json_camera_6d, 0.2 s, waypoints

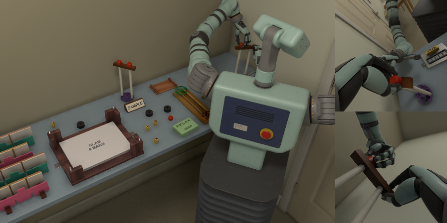R 445 -330 1933, -8 -65 75, 0 -75 -66, 2, tips 13 28 104, 13 48 106, 5 38 53. L 374 -344 1909, 0 76 66, -76 -42 49, 17, tips 12 -24 104, 20 -53 105, 5 -54 105. Base. Camera 1221, 0 -75 -66
{"right": {"position": [0.445, -0.330, 1.933], "rotation": [-0.997, 0.053, -0.062, 0.001, -0.754, -0.657], "gripper": 0.002, "thumb": [0.013, 0.028, 0.104], "index": [0.013, 0.048, 0.106], "middle": [0.005, 0.038, 0.053]}, "left": {"position": [0.374, -0.344, 1.909], "rotation": [-0.644, 0.502, -0.577, -0.765, -0.421, 0.487], "gripper": 0.017, "thumb": [0.012, -0.024, 0.104], "index": [0.020, -0.053, 0.105], "middle": [0.005, -0.054, 0.105]}, "base": [0.000, 0.000, 0.000]}

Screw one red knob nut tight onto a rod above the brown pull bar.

{"right": {"position": [0.446, -0.330, 1.934], "rotation": [-0.997, 0.054, -0.062, 0.000, -0.754, -0.656], "gripper": 0.000, "thumb": [0.016, 0.058, 0.089], "index": [0.021, 0.014, 0.084], "middle": [0.005, 0.038, 0.052]}, "left": {"position": [0.374, -0.343, 1.909], "rotation": [-0.586, 0.531, -0.612, -0.811, -0.382, 0.444], "gripper": 0.016, "thumb": [0.012, -0.024, 0.104], "index": [0.020, -0.054, 0.105], "middle": [0.006, -0.054, 0.105]}, "base": [0.000, 0.000, 0.000]}
